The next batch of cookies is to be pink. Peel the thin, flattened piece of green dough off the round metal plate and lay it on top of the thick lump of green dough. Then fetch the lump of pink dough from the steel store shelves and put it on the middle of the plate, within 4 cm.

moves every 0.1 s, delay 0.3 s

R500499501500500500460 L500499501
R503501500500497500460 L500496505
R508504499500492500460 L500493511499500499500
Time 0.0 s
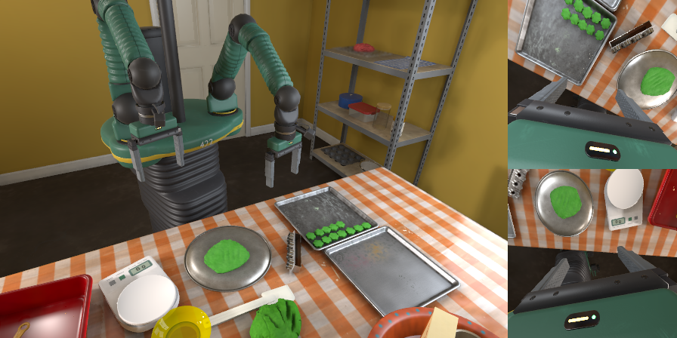C530 R438611440500600500426500432110e402510501 L527635468500600500426500432110e495528529

R513507498499487500472 L500490517498500498500
R517510496499484500500 L501488520497500498500
R520512495499482500500 L501486523497500497500
R521513495499481500500 L501485525497500497500
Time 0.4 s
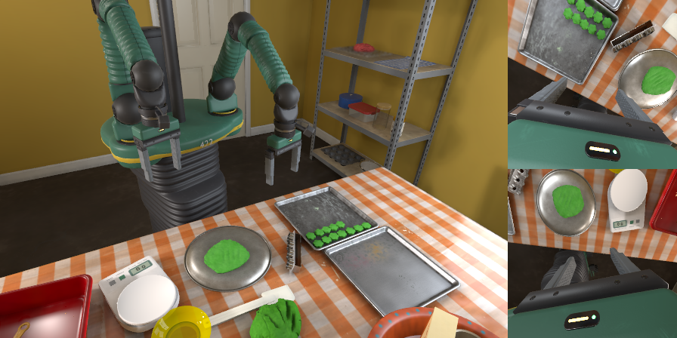C530 R442613439500600500434500425065e404510499 L527633472501600499426500432110e494525532

R521513495498481499500 L501484527497500497500
R520512495498481499500 L501484528497500497500
R520512495499481500500 L500484528497500497500
R520513495499481500500 L500484528497500497500
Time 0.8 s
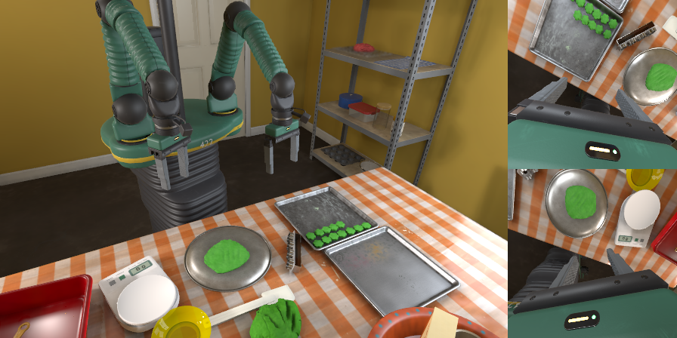C530 R450619436500600499456499410065e409512492 L528628482506600494426500432110e489518543

R520515495499481500500 L501483528498500498500
R519517495499481499500 L500483528498500498500
R519518495499481499500 L500484528497500497500
R518520495498481499500 L500484528497500497500
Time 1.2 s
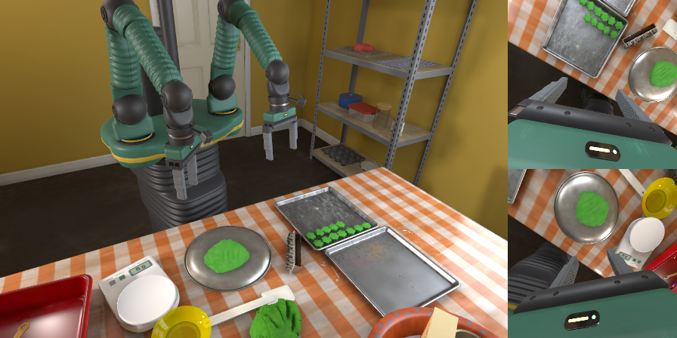C530 R459625434500600498482498402065e415515485 L528622493510599489426500433110e483513555

R518522495498481500500 L501484527497500497500
R517525495499481500500 L501484527498500497500
R517530495499481499500 L501485526498500497500
R516535495499481499500 L500485525498500498500
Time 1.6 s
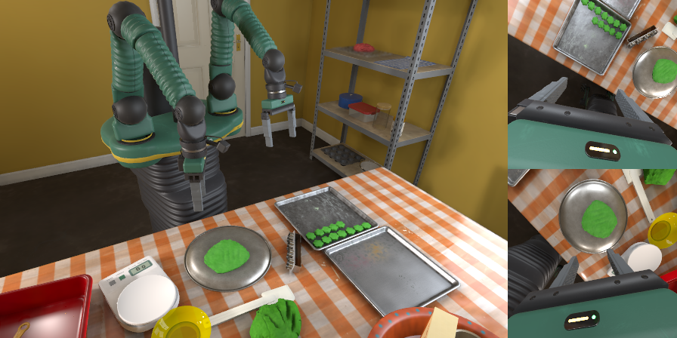C530 R466634431501600497510497401065e421519478 L529615504514598484426499433110e476510568

R514538496498481499500 L500487522498500498500
R514539497498482500500 L500488519498500498500
R511534497499485500500 L500490516499500498500
R508525498499489499500 L500492513499499499500
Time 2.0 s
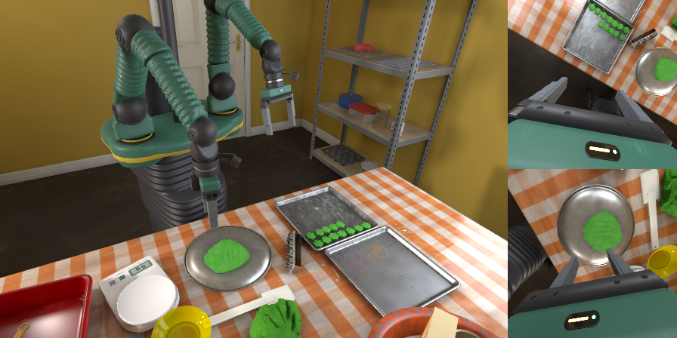C530 R473649429502600497537496407065e429527468 L529610514518596480426500433110e468510579

R504514499499494499500 L500495508
R501504500499497499500 L499497504
R500499500
hold
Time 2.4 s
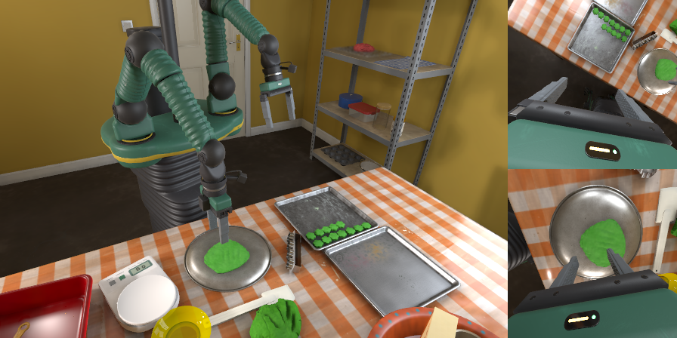C530 R477660428502600496552496415065e433533463 L529607519520596478426500432110e464511584

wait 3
R499498501 L498498501
R498497501 L498497502
hold
hold
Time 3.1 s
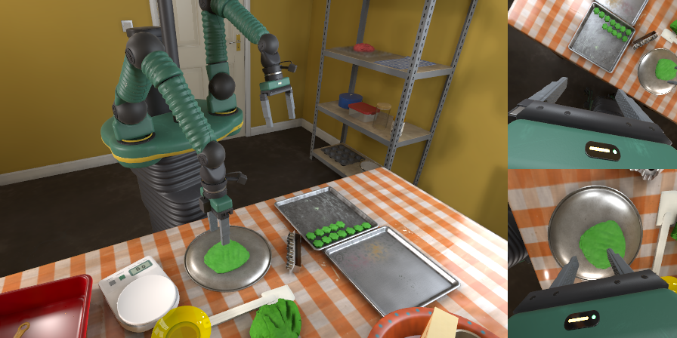C530 R477660428503600496553495415065e434534462 L529607519520596478427500432110e464511584

hold
R500501501
R500511502
R500521503
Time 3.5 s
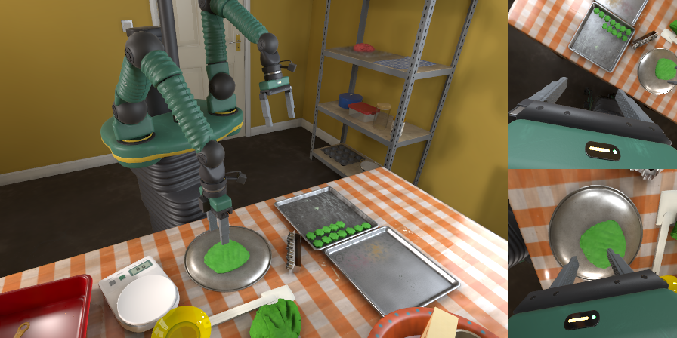C530 R477660428503600496553495415065e433534463 L529606520520596478427500432110e464511585

R500524503
R500520502
R499516501
R499513501
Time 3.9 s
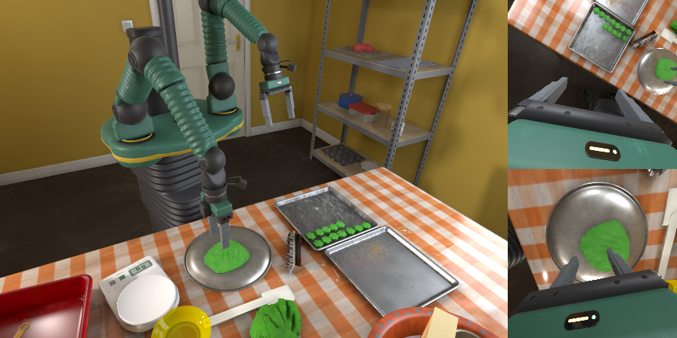C530 R477666429503600496553495415065e435536461 L529606520520596478427500432110e464511585

R499512501
R499511501
hold
hold
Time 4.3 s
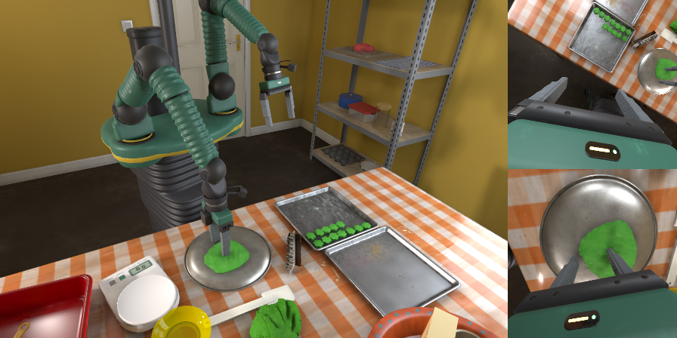C530 R477674429503600495553494415065e439541459 L529606520520596478426500432110e464511585

hold
hold
hold
R498506501500500500460
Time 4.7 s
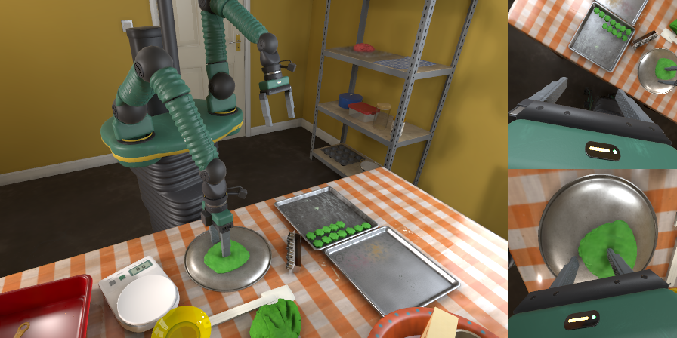C530 R477674429503600495553494415065e439542458 L529606520520596478426500432110e464511585

R499503501500500500460
R499503501500500500460
R499503501501500500490
R498503502501500501490
R497502503501500501490
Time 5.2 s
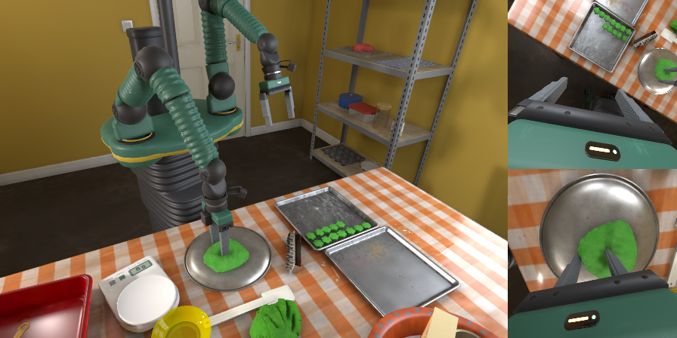C530 R478674429503600495553494415040e439542459 L529606520520596478427500432110e464511585

R497502502501500501490
R497502502501500500493
R497502502501500500493
R498502502501500501493
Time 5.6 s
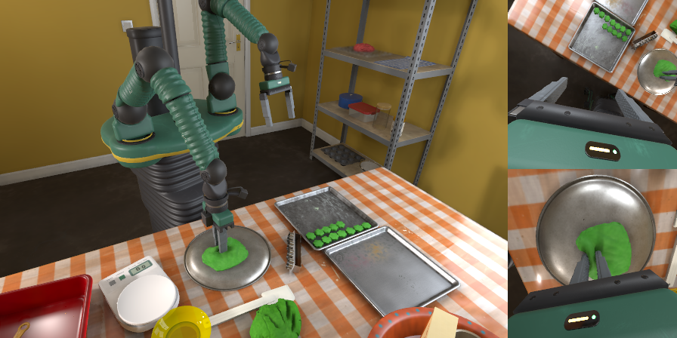C530 R478674428503600495553494415014e439542459 L529606520520596478427500432110e464511585

hold
R498501501
R498492501499500499500
R499480499497500498500
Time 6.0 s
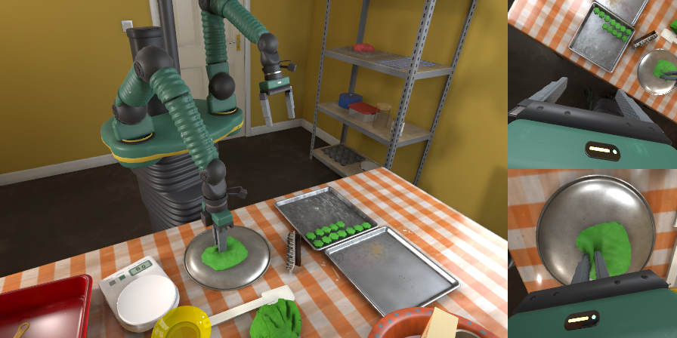C530 R478674428503600495553494416012e439542459 L529606520520596478427500432110e464511585

R502469496494500496500
R504466494493500495500
R505469493492500495500
R504474493493500496500
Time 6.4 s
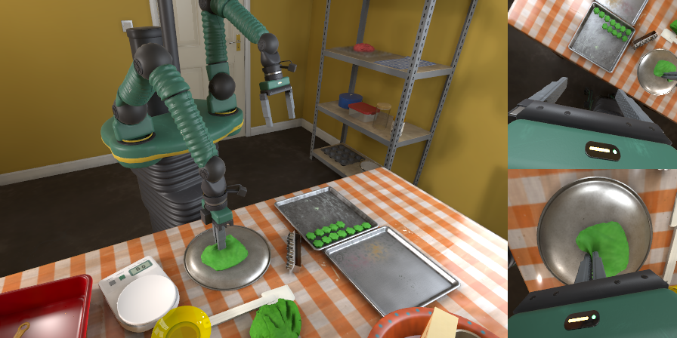C530 R478669428505600492553491416005e437536462 L529606519519596478426500432110e464511585

R503484496
hold
hold
R499499500
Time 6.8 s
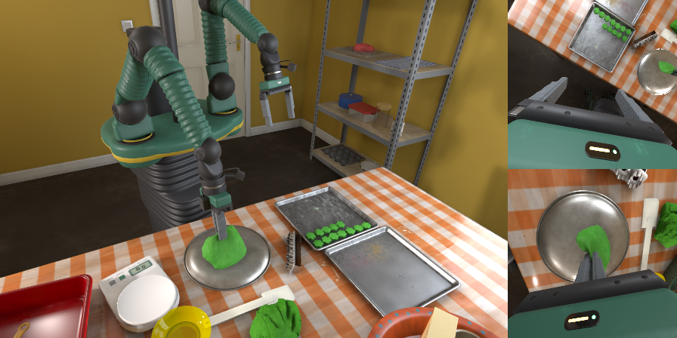C530 R480658425511598482552479417005e434530468 L529606520520596478427500432110e464511585

hold
R501492497498500499500
R505480491495500497500
R511468483493500495500
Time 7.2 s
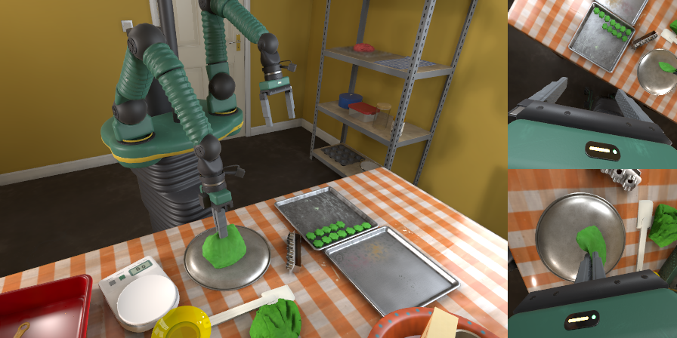C530 R480657425512598482552478417005e434530468 L529606520520596478427500432110e464511585

R516460474491500493500
R521462465491500493500
R525471458491500494500
R528481454492501495500
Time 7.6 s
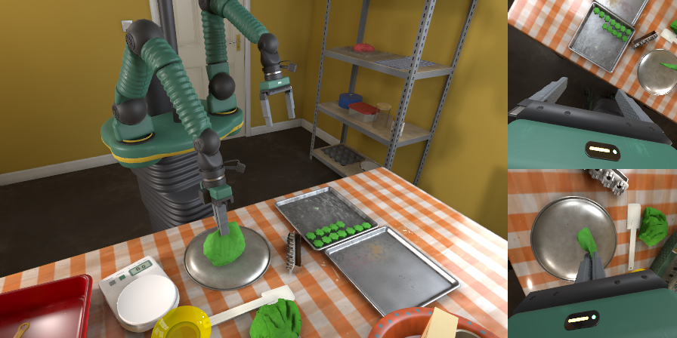C530 R483648419516595475551470419005e431526472 L529606520520596478427500432110e464511585

R529488452493501495500
R529490451493500495500
R529491451493500494500
R529493451492500494500
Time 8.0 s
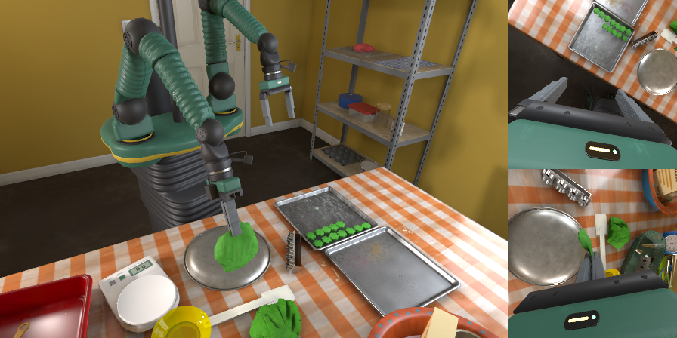C530 R492638404523591465548458423004e432528470 L529606520520596478427500432110e464511585

R530496450492500494500
R531501451491500494500
R530506452491500493500
R526515460491500493500
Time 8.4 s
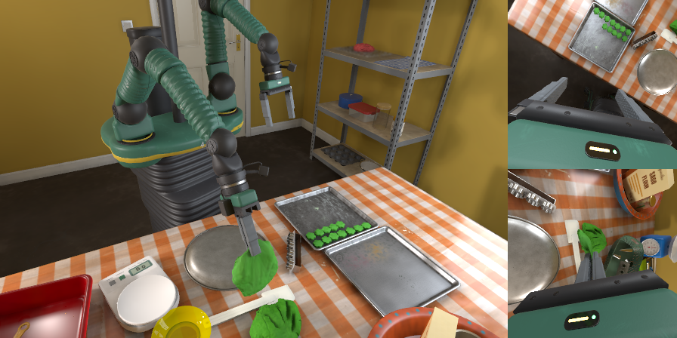C530 R505635383529586457544448427004e437538461 L529606520520596478426500432110e464511585

R518525472492500494500
R508532489493500496500
R497534505
R490532517
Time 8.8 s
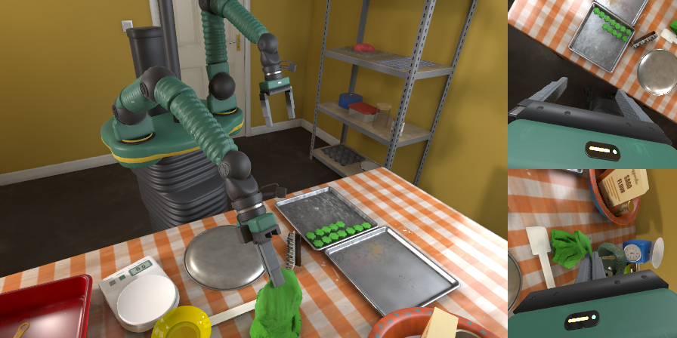C530 R517639364535578448540437433004e443555452 L529606520520596478426500432110e463511585

R487527521500500501500
R487522522502500502500
R486519522503500502500
R486516522503500502500
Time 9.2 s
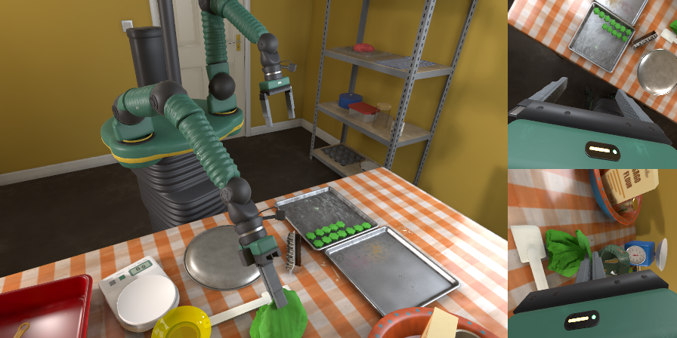C530 R516654364538574444538432437004e449561454 L529606520520596478427500432110e463511585

R487513520503500503500
R491508515
R495503507
R498500503501500501500
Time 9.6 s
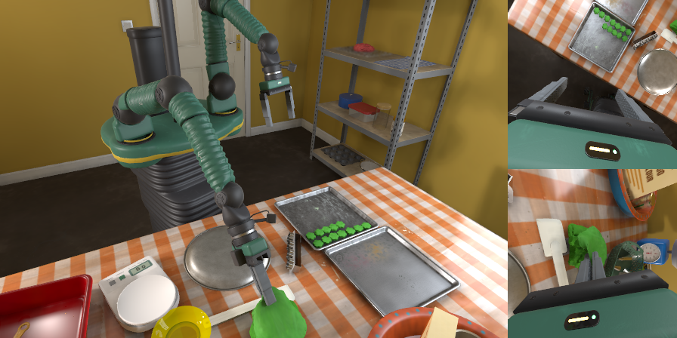C530 R512661372536576446539435435004e450559456 L529606520520596478427500432110e463511585

hold
hold
hold
hold
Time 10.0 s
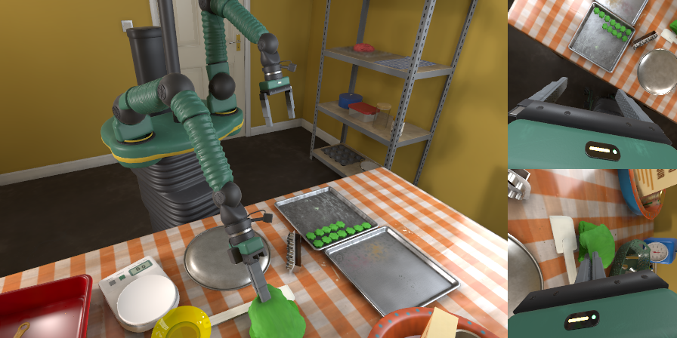C530 R509664375534578448541438433004e451558457 L529606520520596478427500432110e463511585

hold
Re498501497
hold
Re495500495
Re494500494
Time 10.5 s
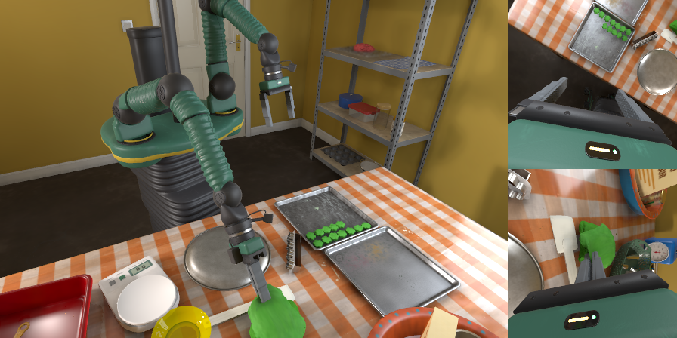C530 R509664376534578448541438433004e451558457 L529606520520596478426500432110e463511585

Re493500493
R500498501500500499540e493500493
R499497501500500500540e495500495
R498496503500500500540e497498499
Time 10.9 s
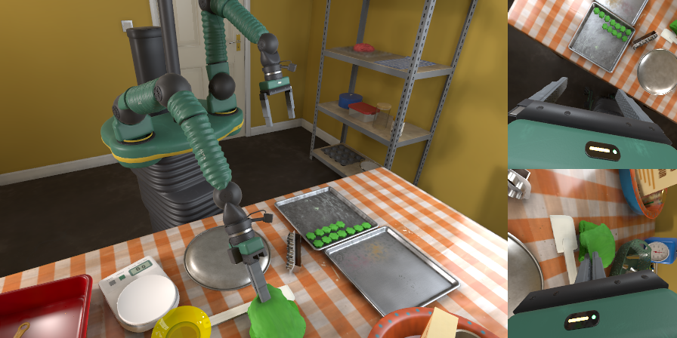C530 R509664376534578448541438433004e449558455 L529606520520596478426500432110e464511585

R498495503500500500540e498497500
R498494503500500500540e498496501
R495485507500500500540e497487505
R492474513500500500540e493476510
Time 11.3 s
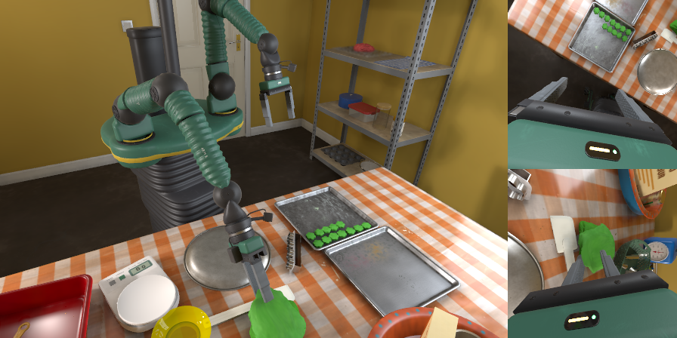C530 R509663376534578448541438433050e447556455 L529606520520596478427500432110e463511585

R490465517500500499531e489468514
R488463520501501499500
R489463522502504497500
R490464524504507495500
